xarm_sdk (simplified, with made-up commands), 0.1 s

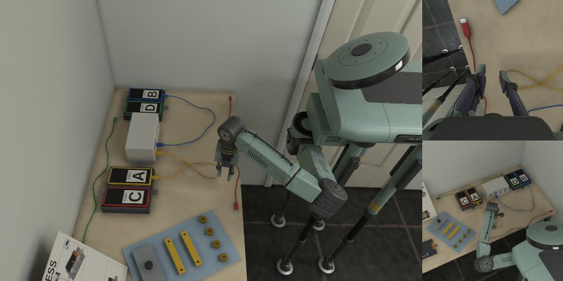R 541 139 933, 0 0 -100, 99 -17 0, 28. Base. Camera 648 881 1983, -4 -65 -76, -100 0 5
arm.set_servo_cartesian([540.5, 138.5, 933.4, 179.8, 0.2, 80.2])
arm.set_gripper_position(199)
base.move(0.0, 0.0, 0.0)

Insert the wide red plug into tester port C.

arm.set_servo_cartesian([516.6, 184.2, 922.4, 180.3, 0.2, 85.7])
base.move(0.2, 0.0, 0.0)
